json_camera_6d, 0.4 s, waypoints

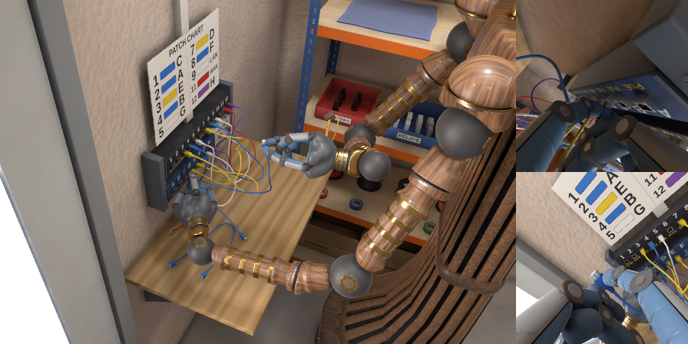R 33 -69 1288, -97 -18 18, -2 76 65, 0, tips 0 21 146, 14 1 181, 0 -24 105, -14 1 181. L -216 28 1525, -21 -68 70, -97 4 -24, 0, tips 0 -33 116, 10 -3 179, 0 8 148, -15 1 182. Base. Camera 1254, 5 -75 -66
{"right": {"position": [0.033, -0.069, 1.288], "rotation": [0.259, -0.628, 0.734, -0.020, 0.756, 0.654], "gripper": 0.000, "thumb": [0.000, 0.021, 0.146], "index": [0.014, 0.001, 0.181], "middle": [0.000, -0.024, 0.105], "ring": [-0.014, 0.001, 0.181]}, "left": {"position": [-0.216, 0.028, 1.525], "rotation": [-0.136, 0.730, 0.670, -0.969, 0.043, -0.243], "gripper": 0.000, "thumb": [0.000, -0.033, 0.116], "index": [0.010, -0.003, 0.179], "middle": [0.000, 0.008, 0.148], "ring": [-0.015, 0.001, 0.182]}, "base": [0.000, 0.000, 0.000]}

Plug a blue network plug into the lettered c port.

{"right": {"position": [0.033, -0.069, 1.288], "rotation": [0.259, -0.628, 0.734, -0.020, 0.756, 0.654], "gripper": 0.000, "thumb": [0.000, 0.026, 0.141], "index": [0.003, 0.000, 0.175], "middle": [0.000, -0.026, 0.111], "ring": [0.000, 0.001, 0.174]}, "left": {"position": [-0.219, 0.031, 1.528], "rotation": [-0.190, 0.709, 0.679, -0.960, 0.011, -0.281], "gripper": 0.000, "thumb": [0.000, -0.034, 0.120], "index": [-0.003, 0.000, 0.172], "middle": [0.000, 0.017, 0.140], "ring": [0.001, 0.005, 0.173]}, "base": [0.000, 0.000, 0.000]}
